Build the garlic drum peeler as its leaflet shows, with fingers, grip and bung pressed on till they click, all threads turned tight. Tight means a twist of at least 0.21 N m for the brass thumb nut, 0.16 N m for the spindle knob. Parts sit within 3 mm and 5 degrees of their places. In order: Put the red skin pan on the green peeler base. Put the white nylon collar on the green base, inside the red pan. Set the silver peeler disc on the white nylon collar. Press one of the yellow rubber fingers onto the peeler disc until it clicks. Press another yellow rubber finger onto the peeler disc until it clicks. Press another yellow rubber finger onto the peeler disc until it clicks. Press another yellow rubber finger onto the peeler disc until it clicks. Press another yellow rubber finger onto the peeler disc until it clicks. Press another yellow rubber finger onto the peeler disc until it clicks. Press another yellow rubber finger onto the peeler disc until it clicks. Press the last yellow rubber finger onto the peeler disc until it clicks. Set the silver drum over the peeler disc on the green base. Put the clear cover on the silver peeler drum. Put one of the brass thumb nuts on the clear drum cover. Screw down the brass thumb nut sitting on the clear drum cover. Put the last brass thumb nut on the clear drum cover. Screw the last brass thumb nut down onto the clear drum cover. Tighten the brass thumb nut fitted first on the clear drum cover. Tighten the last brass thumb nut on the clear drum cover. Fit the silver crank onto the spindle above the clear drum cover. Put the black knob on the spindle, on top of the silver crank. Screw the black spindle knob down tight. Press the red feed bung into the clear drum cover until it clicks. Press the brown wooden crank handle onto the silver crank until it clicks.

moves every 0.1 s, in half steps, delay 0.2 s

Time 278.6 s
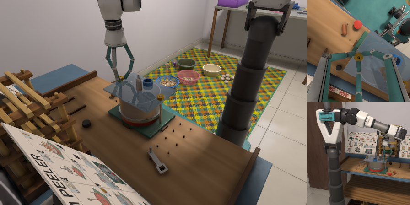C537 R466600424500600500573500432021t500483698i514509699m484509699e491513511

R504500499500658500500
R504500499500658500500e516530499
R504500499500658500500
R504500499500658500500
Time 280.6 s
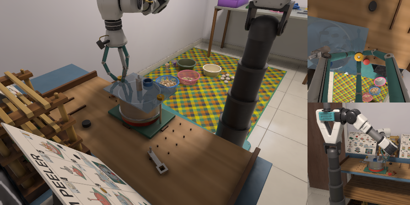C537 R466600424500600500441500581027t500481699i518510699m483511699e507542505

R501500501500346500500t500498500i502501500
R503500500500346500500m499500500
R503500500500346500500t500498500m499500500
R503500500500346500500m499500500
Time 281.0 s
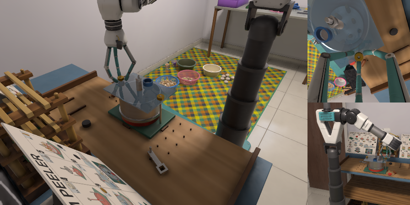C537 R466600424500600500400500508032t500478699i520511699m481512699e500532509

R503500500500346500500
R503500500500346500500
R504500502500346500500
R503500500500346500500
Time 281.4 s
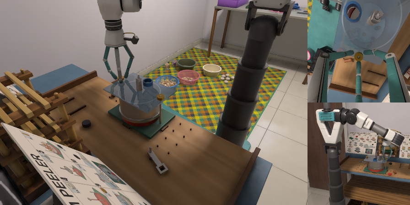C537 R466600424500600500430500429034t500476699i520512699m480511699e496523510

R504500502501346499500
R503500500500346500500
R503500500500346500500
R503500500500346500500
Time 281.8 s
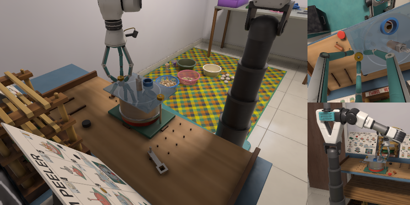C537 R466600424500600500509500400034t500476699i520511699m480511699e493518511

R503500500500346500500
R503500500500346500500
R503500500500346500500
R504500502500346500500
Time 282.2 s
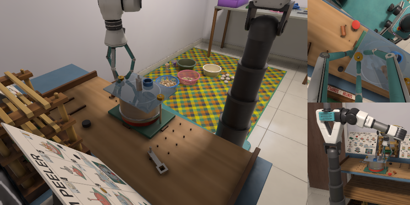C537 R466600424500600500582500443034t500476699i520512699m480511699e491514511

R504500502500346500500
R503500500500346500500
R503500500500346500500
R503500500500346500500
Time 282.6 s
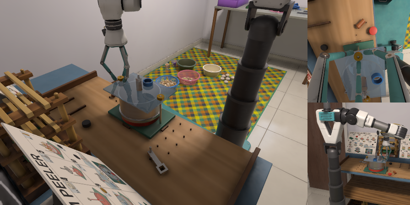C537 R467600424500600500597500526034t500476699i520512699m480511699e490511511

R503500500500354500500t500502500i497499500m502499500
R503502500500386500500t500507500i493496500m507496500
R503500500499424501500t500510500i490494500m509495500
R503502500499462501500t500499500i499499500m501500500
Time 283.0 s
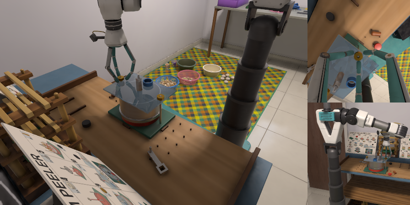C537 R467600424500600500544500590030t500478699i518511699m481511699e489509511

R504502502500484500500t500505498i491494496m508496497
R503502500t500513494i483488491m518491492
Rt500512496i485490493m514492494
hold
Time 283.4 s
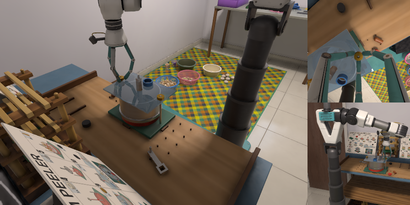C537 R466600424500600500521500598023t500481699i515509699m485508699e489508511

Rm514493495
R503500500499530501500i486490494
R504500499499578501500t500512496i485489494m515492494
R504500499500622500500
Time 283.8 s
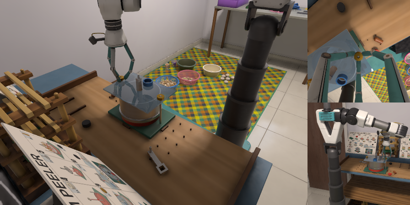C537 R466600424500600500521500598022t500481698i514509699m485508698e489508510

R504500499500648500500i483490493m515490494
R504500499500656500500t500513496i482490493
R504500499500658500500t500514496i481489492m516489493
R503500500500658500500t500516495i479488491m518488492
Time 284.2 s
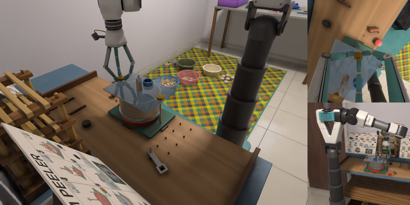C537 R467600424500600500576500565022t500482698i515508699m486509698e489509511

R503500500500658500500i478487491m519488492
R503500500500658500500
R503500500500658500500
R503500500500658500500
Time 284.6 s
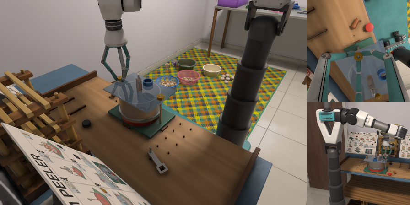C537 R467600424500600500598500481021t500482698i515508699m486508698e490512511

R503500500501658499500
R503500500501658499500
R503500500500658500500
R503500500501658501500
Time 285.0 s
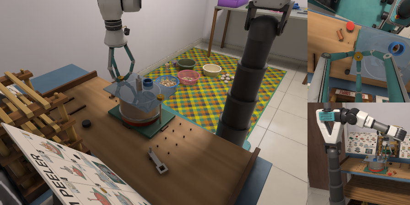C537 R466600423500600500547500412021t500482698i514508699m486508698e492515511

R503500500500658500500
R503500500500658500500
R503500500500658500500
R504500502500658500500e520538498
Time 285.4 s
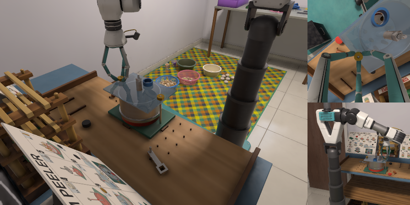C537 R466600423500600500461500408021t500482698i514508699m486508698e494519510

R504500502500658500500
R504500502500658500500m519487492
R504500502500658500500
R506500500500658500500
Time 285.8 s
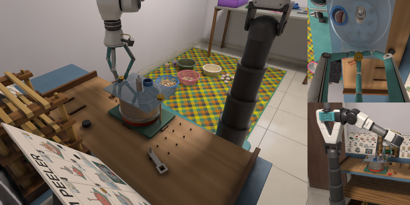C537 R466601424500600500404500473021t500482698i515508699m486508698e497525510

R506500500500658500500
R506500500500658500500
R504500499500658500500t500515495i480487491m518487492
R504500499503626500500t500507498i490494497m509494497
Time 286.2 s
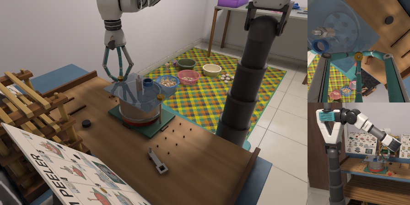C537 R466600424500600499419501558021t500482698i515508699m486508698e502534509

R504500499503574500500t500501500i500501500m500501500
R504500499501498501500t500499500i501501500m499500500
R503500500500428500500t500498500m498500500
R503500500500378500500t500498500i501500500m498500500
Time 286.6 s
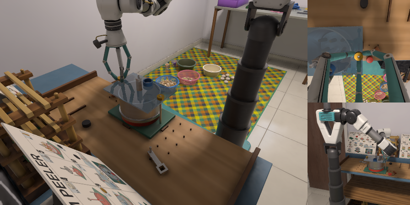C537 R466600424501600500470500595024t500481698i517510699m485510699e508544504

R501500501500356500500
R501500499499348499500
R503500500499346499500t500501500
R503500500499346499500t500499500i502501500m498501500
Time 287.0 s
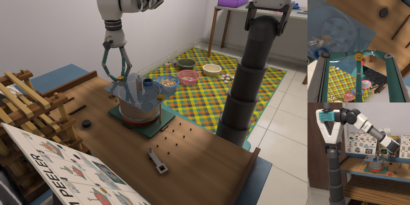C537 R466600424500600500419500558028t500479698i518510699m483510699e504537507

R503500500499346499500t500499500
R503500500499346499500t500498501i502501500m498501501
R503500500500346500500i501501500m498501501
R503500500500346500500t500499501
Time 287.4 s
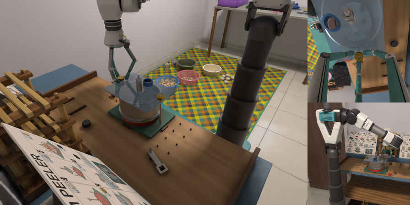C537 R466600424501600501403501475031t500478698i520511699m481511699e498528510

R503500500500346500500t500499500
R503500500500346500500t500499500
R503500500499346499500
R503500500500346500500
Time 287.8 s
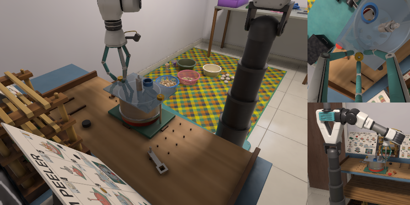C537 R466600424500600501457501410034t500477699i520512699m480512700e494521510

R504500499500346500500
R506500500500346500500
R503500500500346500500
R503500500500346500500
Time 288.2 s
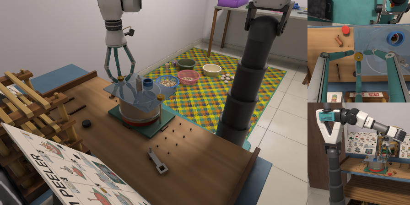C537 R466600424500600501541501409034t500476699i520512699m480512700e492516511

R503500500500346500500
R503500500500346500500
R503500500500346500500
R503500500500346500500
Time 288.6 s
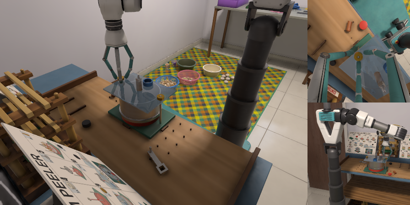C537 R466600424499600500596501473034t500476699i520512699m480512700e491513511

R503500500500346500500
R503500500500346500500
R503500500500346500500m501500500
R503500500500370500500t500506500i495497500m506497500
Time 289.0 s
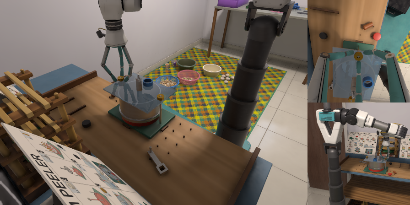C537 R467600424500600500583500556034t500476699i520512699m480512700e489510511

R503500500500404500500t500511500i490494500m510494500
R503500500500444500500t500503500i498499500m501499500
Rt500505498i493496497m508496497
Rt500512495i484490493m518491492
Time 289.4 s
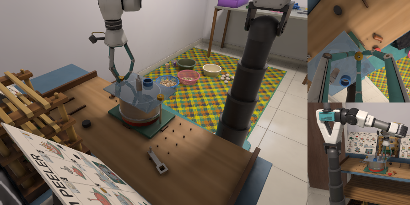C537 R466600424500600500527500596024t500482700i516510700m484509701e489508511

Rt500515494i481487491m521490491
Rt500511496i485490494m516492494
hold
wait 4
R503498500499550501500
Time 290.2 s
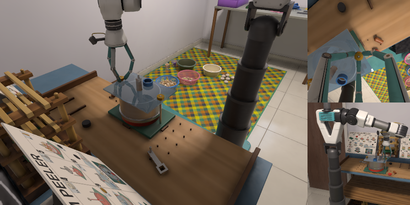C537 R467600424500600500521500598022t500482698i515509699m486508699e489508511

R503498500499598501500
R503498500500640500500
R503500500500652500500
R501498499500656500500
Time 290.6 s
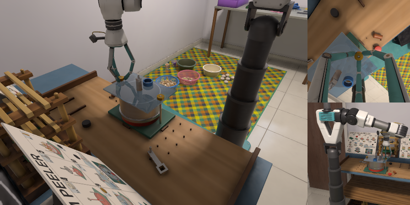C537 R467600424500600499550501587022t500482698i516509699m486509699e489508511

R501500499500658500500t500513496i483490493m517490493
R503498500500658500500t500515495i480488492m519489492
R501500501500658500500t500517494i478487490m521487490
R501498501501658501500m521487491
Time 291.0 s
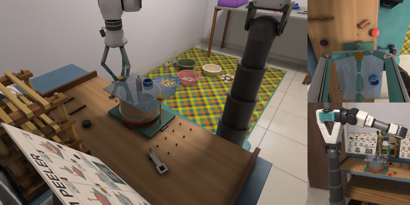C537 R466600424500600500599500517022t500482698i516508699m486509699e490511511

R501498501501658501500i478487491
R503498500500658500500
R503498500500658500500
R504498502500658500500
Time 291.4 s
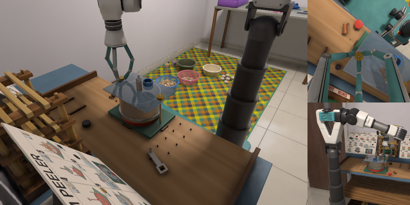C537 R466600424500600500575501434021t500483698i516509699m486509699e491513511

R504498502500658500500
R504498502500658500500
R504498502500658500500
R504498502500658500500
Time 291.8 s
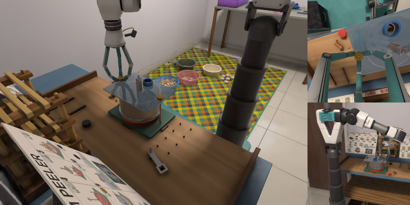C537 R466600424500600500496500400021t500483698i516509699m486509699e492517511

R504500502500658500500
R504498502500658500500
R506498500500658500500e524540497
R506498500500658500500
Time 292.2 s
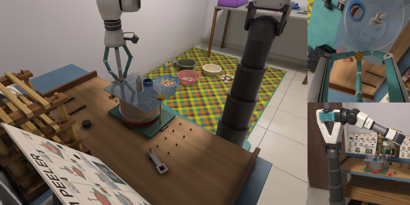C537 R466600424500600500420500441021t500483698i516509699m486509699e495521511

R506500500500658500500
R506500500500658500500
R504498499500658500500
R504498499500658500500t500516495i477487490m521486491
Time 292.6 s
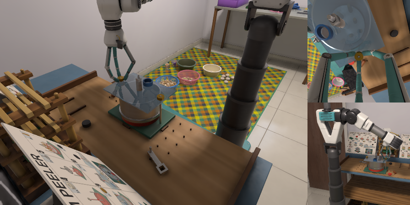C537 R466600424501600499403501525021t500483698i516509699m486509699e499529510

R504498499500650500500t500512496i482490493m516489493
R504498499500606500500t500504499i494497498m505496498
R504500499500546500500t500499500i501500500m500501500
R503500500501470501500t500499500i501500500m499501500
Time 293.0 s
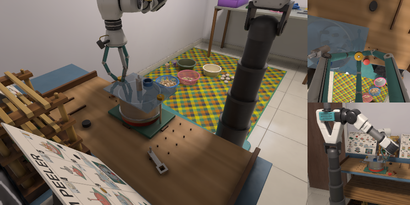C537 R467600424500600499457501590022t500483698i516509699m486509699e506539507

R503500500501410501500t500498500i501500500m498500500
R503500500501372501500t500498500i501501500m498501500
R503500500500358500500
R501500499500354500500t500500499
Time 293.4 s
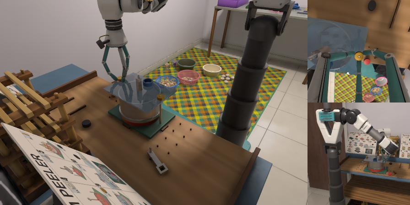C537 R467600424500600499444500583027t500480698i518510699m484510699e506540506

R503500500499354499500t500499500i501500500m497501500
R503500500500352500500t500498501i501501500
R503500500501352499500i501501500
R503500500500352500500t500498501i501501500m499500500
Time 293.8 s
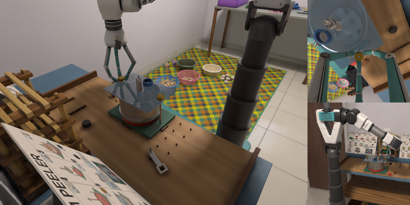C537 R467600424500600500401500515031t500479698i519511699m482512699e500531509

R501500499500354500500m499500500
R501500501500354500500
R503502500500352500500
R503500500500352500500
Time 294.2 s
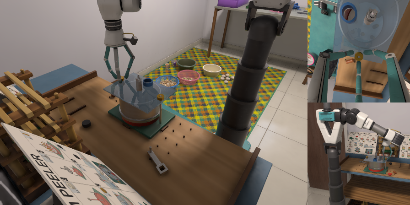C537 R466600424500600500423500436034t500476699i521512699m480512699e496523510

R503500500500352500500
R503500500500352500500
R503500500501352499500
R503502500501352499500
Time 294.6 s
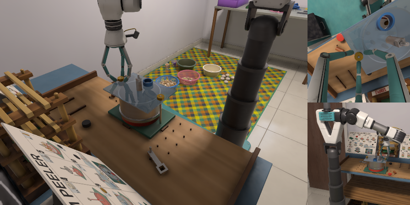C537 R466600424500600501495501400034t500476699i521512699m480512699e493518511

R501500499500354500500
R503502500500354500500
R503500500500352500500
R503500500500352500500
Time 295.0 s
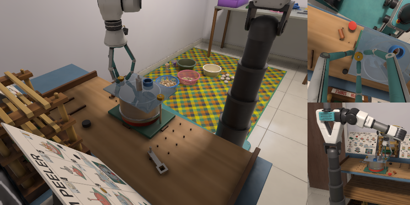C537 R466600424500600501571501430034t500476699i521512699m480512699e491514510

R503500500500352500500
R503500500500352500500
R504500499500352500500
R503500500500352500500
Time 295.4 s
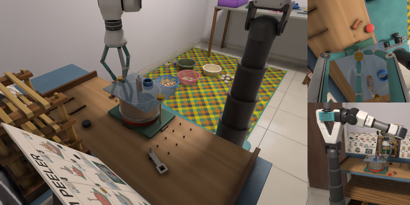C537 R466600424499600500600501505034t500476699i521512699m480512699e490511510

R503500500500360500500t500503500i498499500m502499500
R503500500500398500500t500508500i493496500m507496500
R503500500499442501500t500511500i490494500m510494500
Rt500503499i496498499m503498499
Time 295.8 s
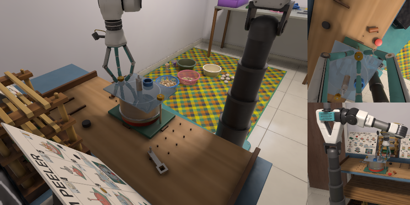C537 R466600424500600500564500576031t500479699i519511699m481511699e489509510

Rt500508496i489493495m511494495
Rt500515494i481487491m520489491
Rt500518493i478486490m523488490
hold
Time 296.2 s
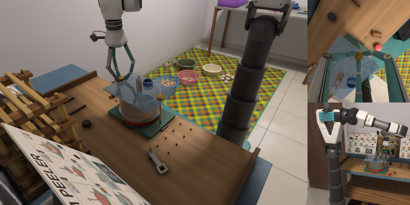C537 R466600424499600499551501586022t500483699i515509699m485508699e489508511

Rt500517494
R504500502500524500500t500519493i476485489m525487489
R504500502500566500500i476484489
R504500502500606500500
R504500502500630500500m524485489
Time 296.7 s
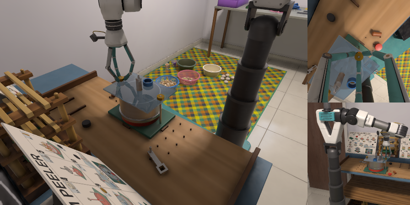C537 R466600424499600499556501583021t500483698i515508699m486509698e489508511

R504500502500640500500i474487489m523485490
R504500502500642500500
R504500502500642500500
R504500502500642500500
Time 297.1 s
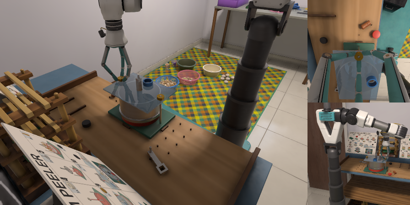C537 R466600424499600500597501526021t500483698i515508699m486509698e490510511

R504500502500642500500
R504500502500642500500
R504500502500642500500
R503500500500642500500
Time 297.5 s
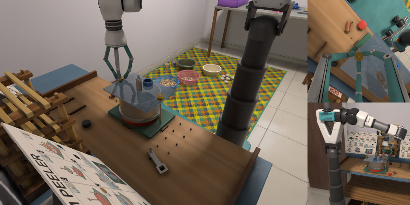C537 R466600424499600500586501449021t500483698i515508699m485509698e491512511

R503500500500636500500
R504500499500626500500
R504500499500612500500
R504500499500598500500
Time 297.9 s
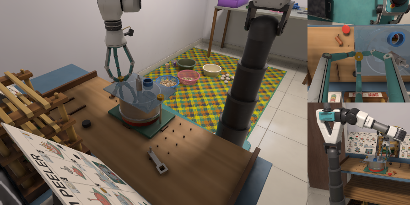C537 R466601424500600501524501403021t500484698i515509699m485509698e492515511

R503500500500584500500
R504500502500568500500
R503500500500558500500m524484489
R503500500500552500500
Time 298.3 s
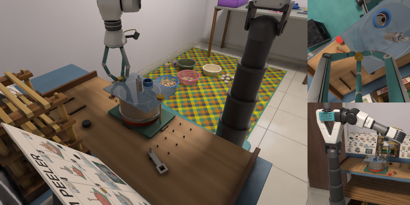C537 R466601424500600500469501405021t500484698i515509699m485509698e493518511

R503500500500550500500
R503500500500550500500
R503500500500550500500
R503500500501550501500
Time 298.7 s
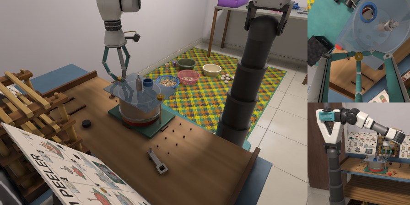C537 R466601424501600500442501418021t500484698i515509699m485509698e494520511

R503500500501548501500
R504500499500548500500
R503500500500548500500
R503500500500550500500
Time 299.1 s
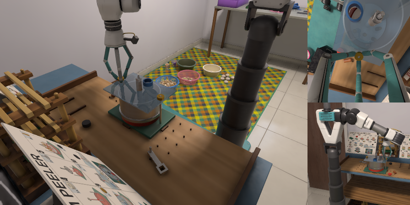C537 R466601424500600500422501438021t500483698i515509699m485509698e495522510

R503500500500550500500
R503500500500550500500
R503500500500548500500
R503500500500548500500
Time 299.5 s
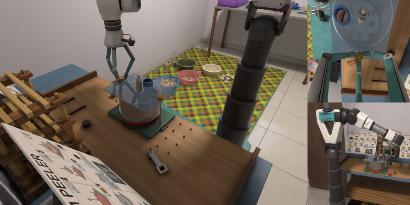C537 R466601424501600500408501462021t500483698i515509699m485509698e496523510

R503500500500550500500
R503500500500550500500t500518494i474485488
R503500500500550500500
R503500500501548501500
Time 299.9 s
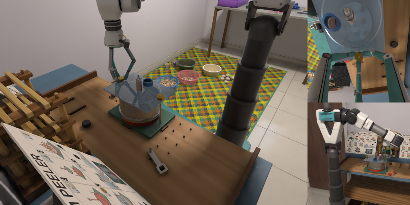C537 R466601424501600500401501489021t500483698i515509699m485509698e497525510

R504500502501548501500
R503500500500550500500
R503500500500550500500
R503500500500550500500
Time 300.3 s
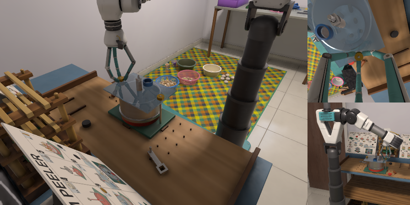C537 R466601424500600500401501517021t500483698i515508699m485509698e499528510

R503500500500548500500
R503500500500548500500
R504498502500548500500
R504498502500550500500
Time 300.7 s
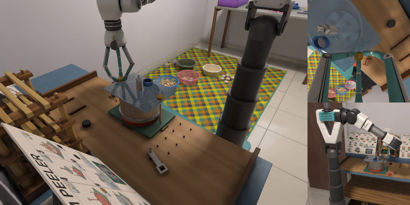C537 R466601424501600499410501543021t500483698i515508699m485508698e500531509

R503500500500550500500
R503500500500550500500
R503500500501550501500
R504500502501550501500
